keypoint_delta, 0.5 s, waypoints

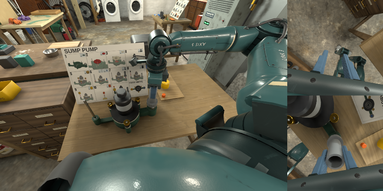R 42 330 329, -1 100 1, 11 0 99, 34. L -495 221 -15, 0 100 0, 67 0 74, 36. Base. Head -31 47. Camera 485, 0 73 68, 100 0 0

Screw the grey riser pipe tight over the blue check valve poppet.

R500521500505499534497500466 B500500500
